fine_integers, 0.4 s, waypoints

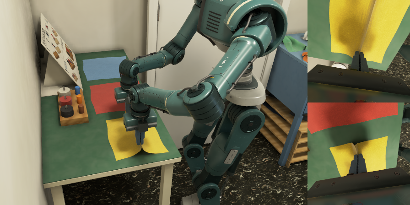R 417 18 827, 0 1 -100, -98 -19 0, 2. L 389 193 827, 0 -1 -100, -98 -18 0, 2. Base. Camera 475 1065 1583, -12 -82 -55, -99 12 4
41686,1762,82650,-24164,20034,84,189,38943,19291,82718,24083,-20068,111,184,0,0,0

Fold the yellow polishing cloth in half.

41741,1753,86029,-24186,20054,74,0,38911,19407,86127,24028,-20034,-25,0,-1,2,0
